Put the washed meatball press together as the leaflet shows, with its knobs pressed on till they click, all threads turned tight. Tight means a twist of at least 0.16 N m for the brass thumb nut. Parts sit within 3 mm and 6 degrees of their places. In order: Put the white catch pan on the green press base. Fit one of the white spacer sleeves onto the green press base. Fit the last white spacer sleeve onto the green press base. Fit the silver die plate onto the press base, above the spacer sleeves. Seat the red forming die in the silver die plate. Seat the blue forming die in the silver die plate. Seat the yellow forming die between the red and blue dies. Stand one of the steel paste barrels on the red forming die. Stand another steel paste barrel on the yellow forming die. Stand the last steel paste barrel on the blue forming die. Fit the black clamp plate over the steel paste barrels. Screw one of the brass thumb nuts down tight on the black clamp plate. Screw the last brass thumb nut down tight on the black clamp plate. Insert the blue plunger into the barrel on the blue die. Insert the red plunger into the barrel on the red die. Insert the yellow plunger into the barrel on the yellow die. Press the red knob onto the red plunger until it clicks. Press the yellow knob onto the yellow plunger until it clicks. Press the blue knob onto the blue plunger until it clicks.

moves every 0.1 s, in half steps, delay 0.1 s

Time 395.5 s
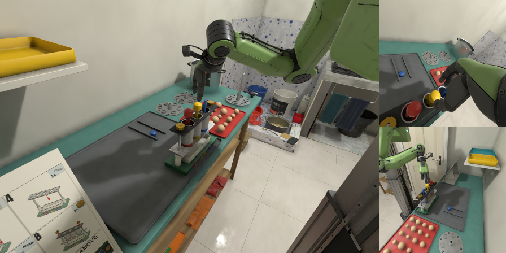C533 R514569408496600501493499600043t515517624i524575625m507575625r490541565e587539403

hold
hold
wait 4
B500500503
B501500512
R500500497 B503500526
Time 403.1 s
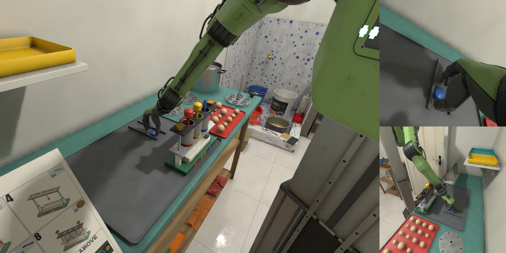C533 R470628433500600500427500569043t515517624i524575625m507575625r490540566e529517412

R500522500500496500500
R500512500
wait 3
Rt501501500
Rt501501501
R498498498t502501501
hold
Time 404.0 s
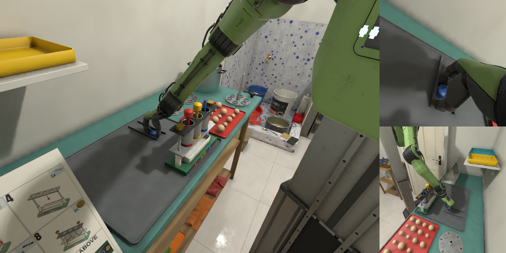C533 R470631433500600500426500567043t514518624i524575625m507575625r490540566e531524409

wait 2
Rt501507499i500496500m500495500
hold
R500500500i500496500m500495500
Rt501504500i500496500m500495500
Ri500496500m500495500
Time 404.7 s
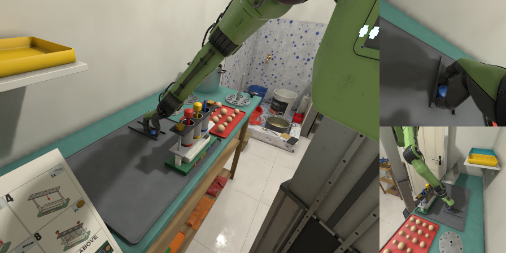C533 R470631433500600500426500567033t514523624i524572625m507571625r490540566e531524409

Rt501503500i500496500m500495500
Rt501504500i500496500m500495500
Rt500499500i500496500m500501500
Ri500496500
Rt500499500i500495500
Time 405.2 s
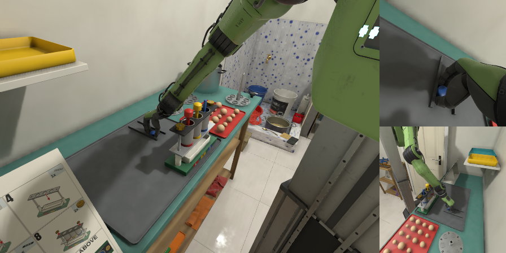C533 R470631433500600500426500567027t515525624i524567625m507566626r490540566e531524409

Ri500495500
Ri500495500
Ri500494500
Ri500494500
Ri500493499
